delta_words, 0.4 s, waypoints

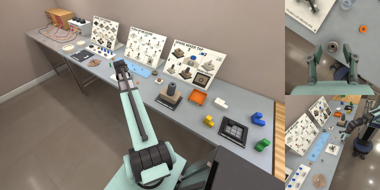R -146 675 734, 0 93 37, 100 0 1, 56. Camera 742, 0 75 66, 100 0 0

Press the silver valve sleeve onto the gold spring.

R down 25 away 4
